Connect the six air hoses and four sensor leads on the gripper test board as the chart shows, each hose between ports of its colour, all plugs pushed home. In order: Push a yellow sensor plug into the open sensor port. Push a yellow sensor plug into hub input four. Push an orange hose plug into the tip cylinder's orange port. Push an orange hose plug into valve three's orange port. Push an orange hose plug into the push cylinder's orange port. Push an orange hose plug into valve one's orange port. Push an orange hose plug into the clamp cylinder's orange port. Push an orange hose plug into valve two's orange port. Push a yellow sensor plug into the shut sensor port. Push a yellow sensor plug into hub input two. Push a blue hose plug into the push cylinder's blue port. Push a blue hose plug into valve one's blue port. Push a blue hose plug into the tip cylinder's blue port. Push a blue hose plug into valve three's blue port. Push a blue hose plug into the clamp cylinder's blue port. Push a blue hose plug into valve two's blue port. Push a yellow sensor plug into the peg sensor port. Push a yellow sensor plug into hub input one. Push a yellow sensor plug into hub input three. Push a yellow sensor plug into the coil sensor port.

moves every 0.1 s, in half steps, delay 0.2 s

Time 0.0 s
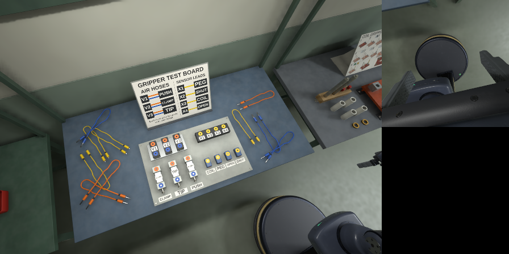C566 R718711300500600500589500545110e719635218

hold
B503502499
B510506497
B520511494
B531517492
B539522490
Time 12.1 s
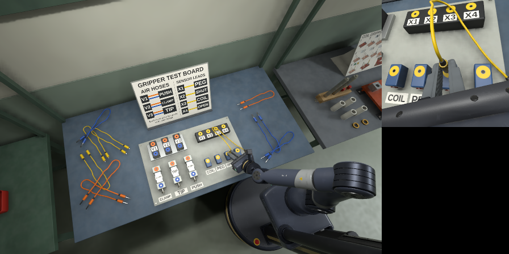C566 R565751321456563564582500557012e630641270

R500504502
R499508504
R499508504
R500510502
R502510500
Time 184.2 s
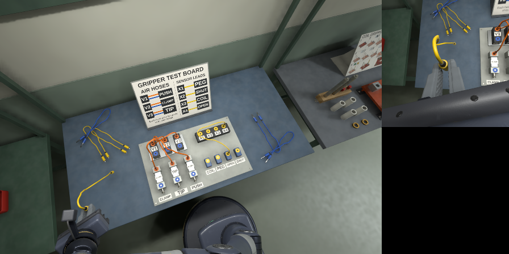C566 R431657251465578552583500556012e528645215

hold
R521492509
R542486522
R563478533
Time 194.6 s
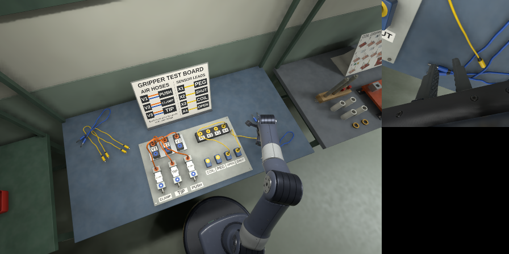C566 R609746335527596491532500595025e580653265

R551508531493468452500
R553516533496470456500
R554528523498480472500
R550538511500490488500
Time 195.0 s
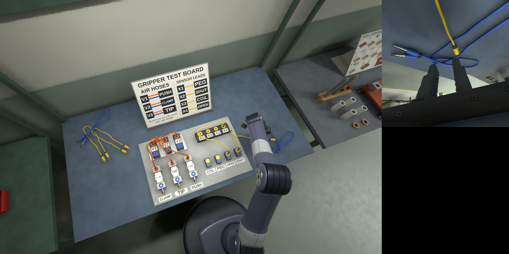C566 R620748342560579495509500600025e577658273

R539534503
R526526498
R512512496500500500500
hold
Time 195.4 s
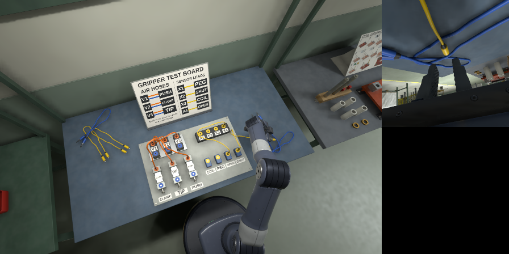C566 R630755345568574499502500600025e579663278

R500498498
hold
R502500498500500498500
R508508497501502494500
R516518498500504488500
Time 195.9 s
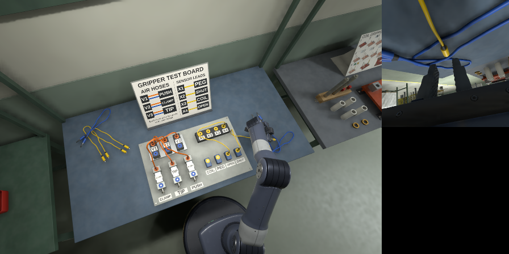C566 R631756345568573498502500600025e580664278

R524526497499504480500
R528530496499504476500
R524530497500504484500
R518528497
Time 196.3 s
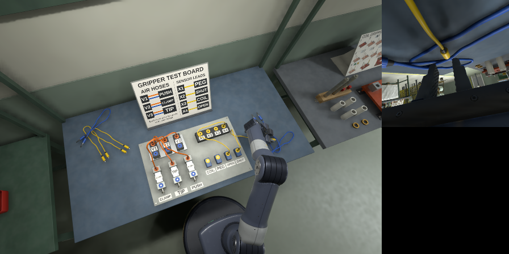C566 R635761345576565496505500600025e580668282

R512522496
R506516497
hold
hold
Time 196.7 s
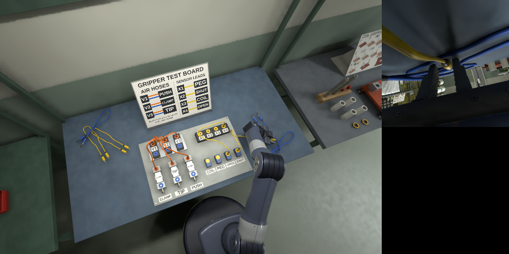C566 R638766344579561495506500600025e582674286

hold
R500504500500500500475
hold
hold
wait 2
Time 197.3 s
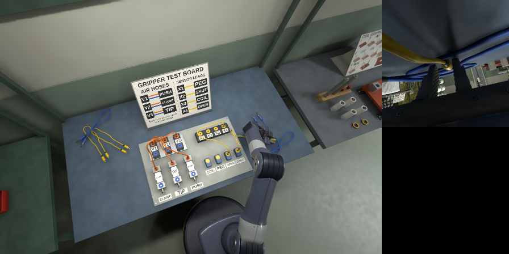C566 R638766344579561495507499600025e582674286

R499504496498500502500
hold
hold
hold
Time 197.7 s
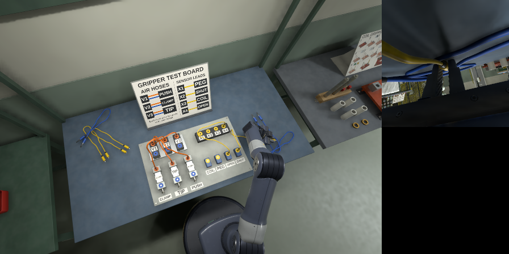C566 R638766345579561496506499600012e582674286

hold
R495484495
R486462490
R473436482
R463424467500502502500
R452422444501514506500
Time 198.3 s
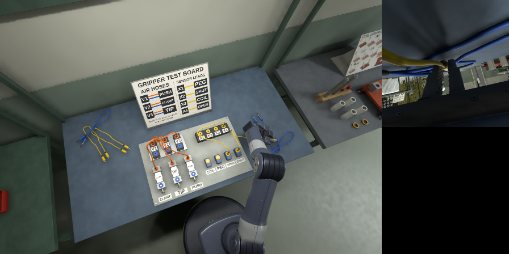C566 R637763344579561495506500600012e581671284

R443426423502526512500
R441434413503540520500
R444444415505550523500
R444452421508554525500
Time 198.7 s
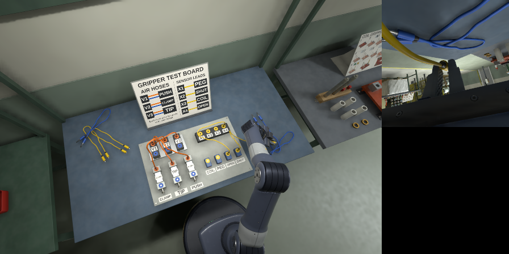C566 R626747332575565489516499599012e576658273

R445456423510556527500
R445456427514558524500
R444454431515558522500
R437454440517556522500
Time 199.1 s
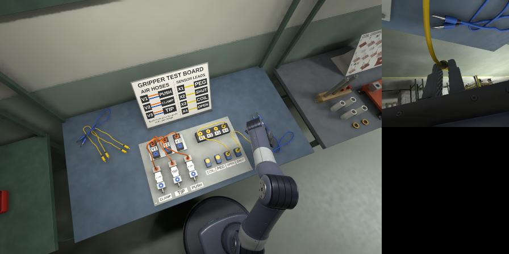C566 R614736315553579469551499586012e575649261

R429456452521556519500
R417460471523556517500
R412468494524556515500
R410478521524556511500
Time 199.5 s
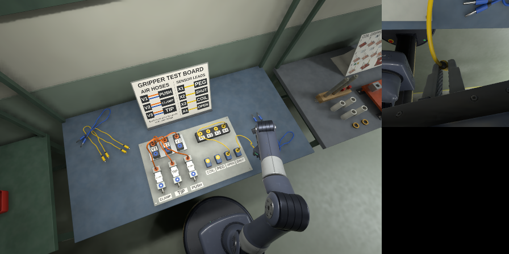C566 R600726302526590464582499557012e574642247

R411486539525556509500
R415492554527554506500
R420496562529556504500
R424498563528556500500
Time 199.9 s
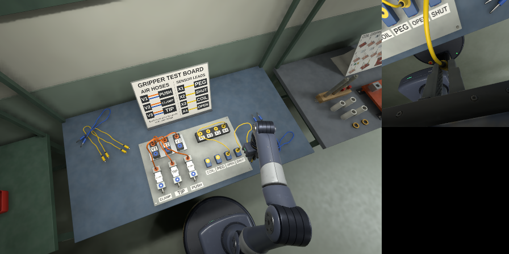C566 R581721305506597475598499520012e572639240

R426498563528554498500
R428498563527552494500
R432498560527552492500
R435498558525550490500
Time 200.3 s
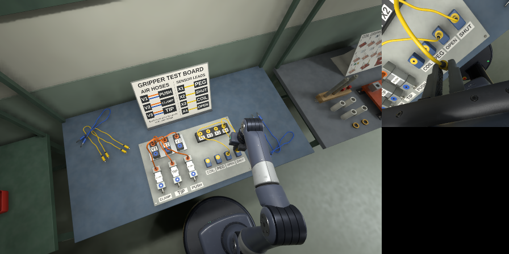C566 R564720318500600495598499479012e568640241

R441496555523546489500
R443496553520546487500
R442496549518546485500
R441496551518546483500
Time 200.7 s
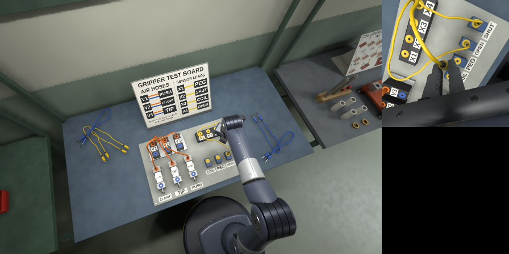C566 R550720331509599512583499445012e562641245

R439498553517550479500
R439502553515552478500
R443512554515552476500
R461538552512552474500
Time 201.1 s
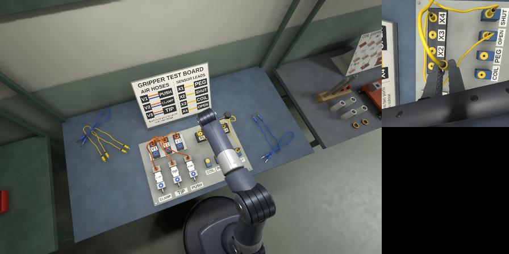C566 R537719342527595518558499418012e552648255

R484564545509550475500
R518588526505540479500
R546596508504528485500
R548584499501514492500
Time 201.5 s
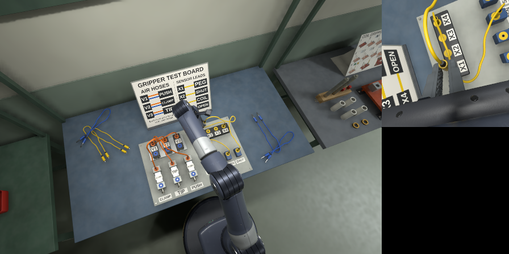C566 R528727353550586510521499402012e537667274

R538572499500506498500
R520552499
R510534499
R504516499
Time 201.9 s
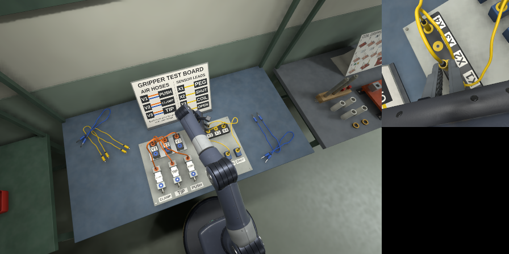C566 R536746355558582503507499400012e537674280

hold
R502498498
hold
R502500498502498498500
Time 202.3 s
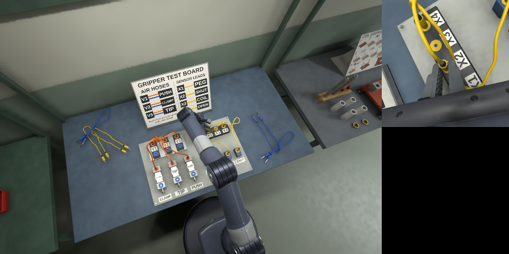C566 R537751355557582504507499400012e537675281

R502502500501498494500
R504506499503500490500
R504508499503500490500
R502508498
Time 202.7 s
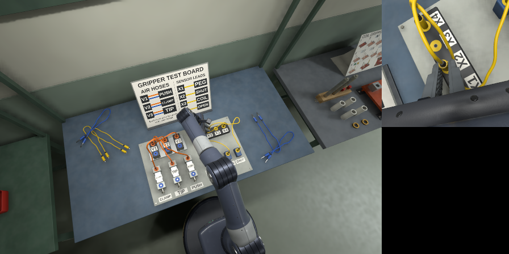C566 R537751355559581504508500400012e537675281

R502510498
R502510498
R502510498
R502510498
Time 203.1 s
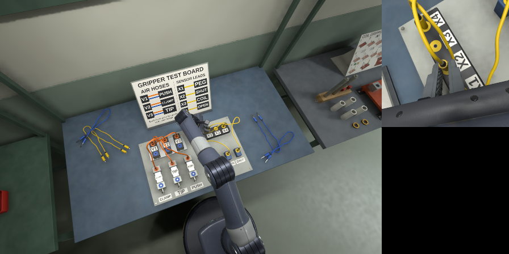C566 R538753355563578505508500400012e535677282

R502508498
hold
R502506498
hold
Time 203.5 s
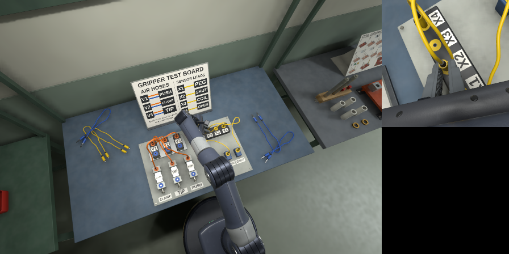C566 R537754355563577506508501400012e535678282

R502508498
R502512498
R502518498
R502522498
R502522498
hold
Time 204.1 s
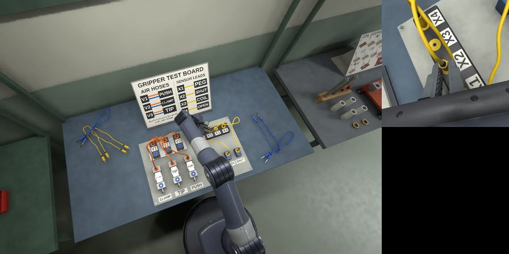C566 R537755355563577506508501400012e535678282

hold
hold
R502510498
R502504498498500502512
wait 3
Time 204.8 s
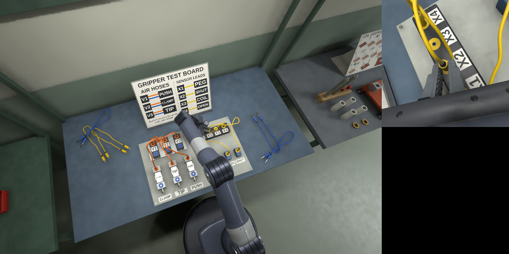C566 R537756355564577506508501400014e535679282

hold
hold
R489486495
R471466496
R451444495500500502500
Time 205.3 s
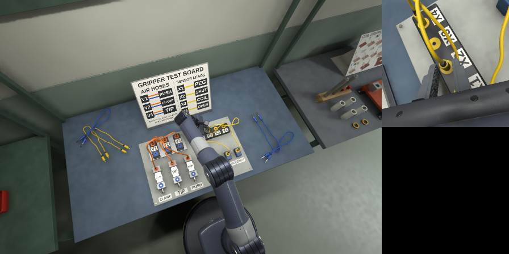C566 R537756355563577505508500400024e535679282

R439432495
R424420493499498508500
R417414487498496514500
R427408472499494522500
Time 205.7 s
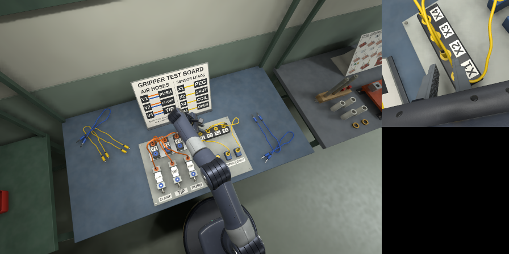C566 R527745354562578505508500400024e531679280

R455412454496492531500
R503430439495490533500
R545456431495490533500
R572474421495492537500
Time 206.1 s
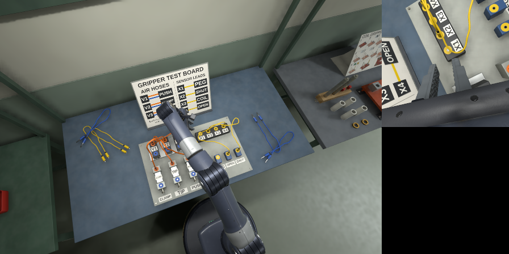C566 R512726348548587507513500401024e530671274

R583482418493490539500
R591484414491490540500
R593484414489490538500
R595482414490488530500
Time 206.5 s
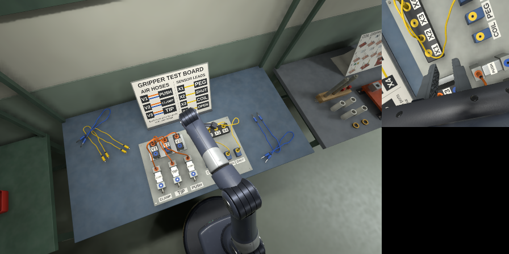C566 R526720332523597506521501402024e549648255

R597482416493488521500
R602486421495488511500
R607492430498488502500
R614504450498490502500
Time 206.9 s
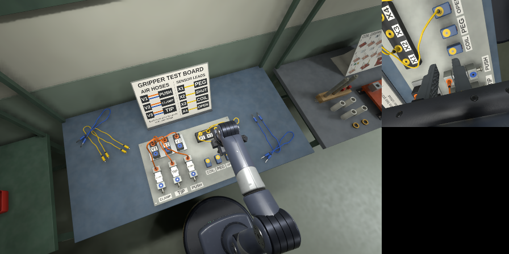C566 R546716313500600501529501404024e564638234

R621514469495490507500
R620528495490488518500
R615538516487488524500
R616546532484488529500
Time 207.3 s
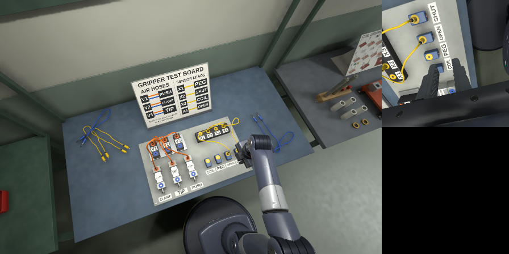C566 R570717302495600500537502407024e570636222

R610548537484488529500
R609550539484488529500
R607550539484488529500
R604548538486490526500
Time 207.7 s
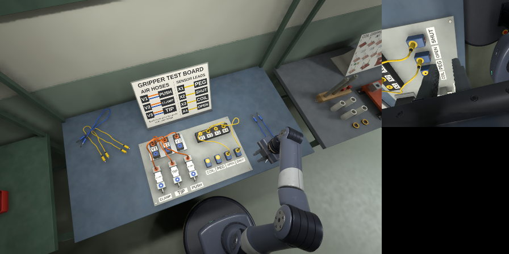C566 R594726307474596488545501411024e581641242

R604552538485490524500
R596560537488492518500
R582568537493496509500
R548572528497498505500
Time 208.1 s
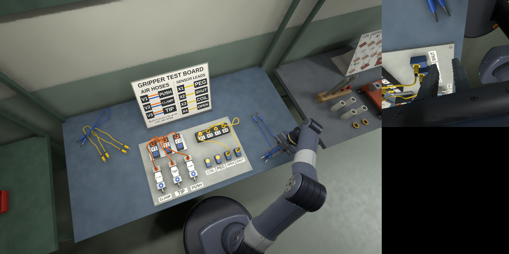C566 R618736316457586474552501415024e602659264

R515570518
R495554511
R491534505
R492516501
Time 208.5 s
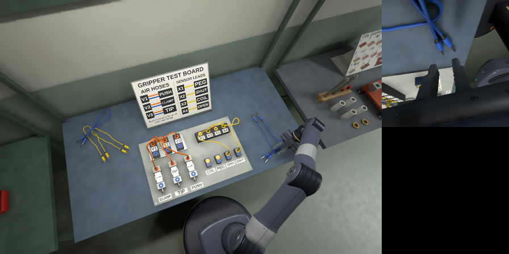C566 R630752323452582470554501416024e613676275

R496504499
hold
hold
R491504495502500498495
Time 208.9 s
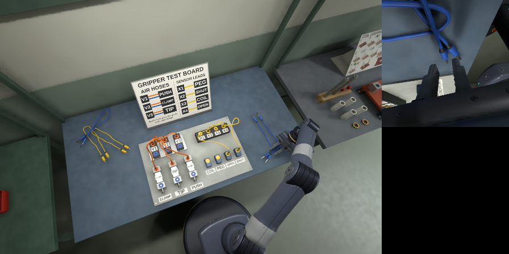C566 R628757324453583470554500416024e613678277

R482510490503502495500
R474514486505504491500
R469516484505506489500
R469518484505506491500
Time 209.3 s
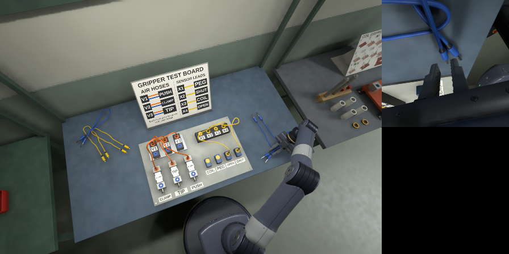C566 R627758323454584471554501416019e611676276

R472522486505504493500
R478524489503502495500
R487522492
R493518495
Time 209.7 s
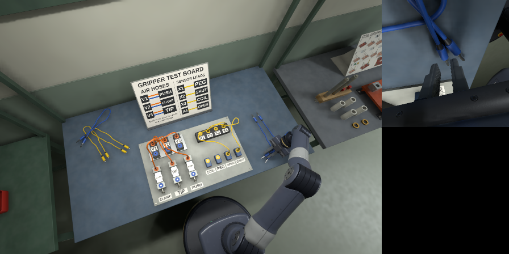C566 R620763320458588476551500414019e607669273

R498514498500500500512
R504508499
R510500501
R517500506
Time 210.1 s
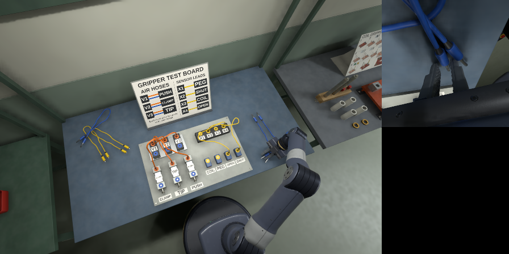C566 R619767319459588476550500414023e606669273

R524500511
R526500511
R524500511
R513500506
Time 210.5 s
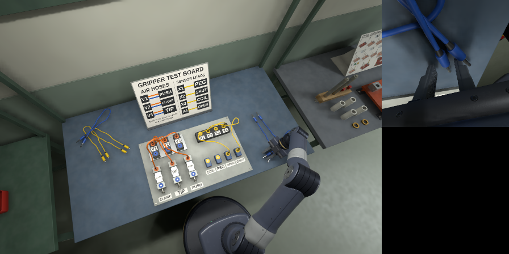C566 R622767320459588476550500414031e608671274

R504500501
hold
R500500500500500500468
hold
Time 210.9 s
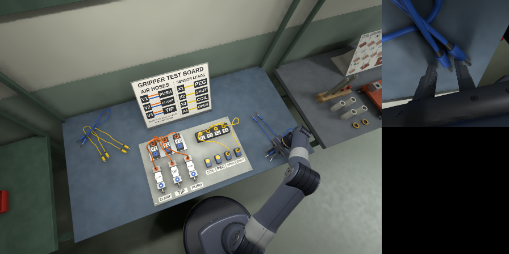C566 R625767322459588476550500413031e610674275

hold
hold
R498498498
hold
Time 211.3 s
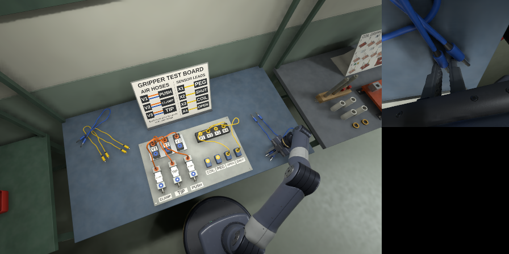C566 R626767322459588476550500413013e610674275

hold
hold
R500498498500500500513
hold
hold
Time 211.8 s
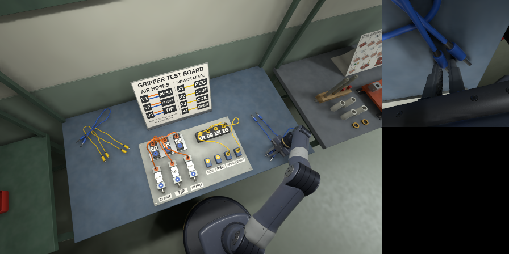C566 R625767322459588476550500413012e610674275

hold
hold
hold
R500484502
R505468505
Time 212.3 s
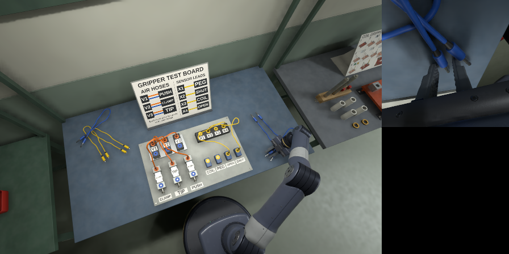C566 R625767322459588476550500413025e610674275

R507458507
R507454507
R505462503
R504474501
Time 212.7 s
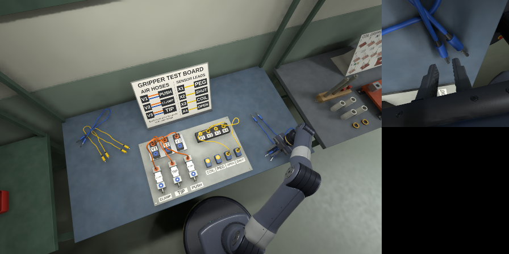C566 R627760323459588476550500414025e610672274

R502486502
R500494500
hold
hold
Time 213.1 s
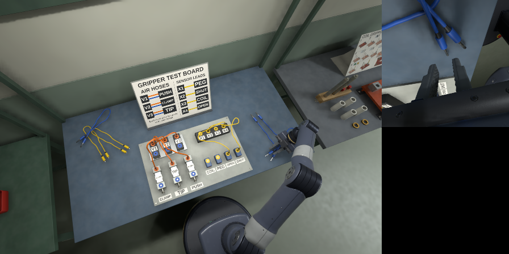C566 R627755324459588476550500413025e609671273

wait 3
R498500498
hold
hold
R500498498
hold
R502504500502498500500
R506514501
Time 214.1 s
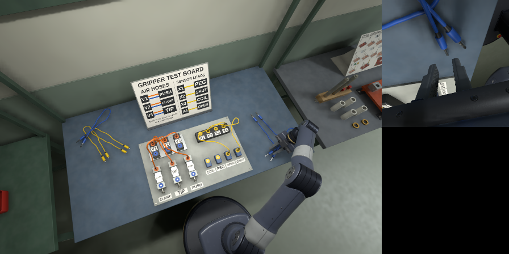C566 R627756324459588476550500413025e609671273

R510524501500496498500
R512532502500494498500
R512534502
R510530503
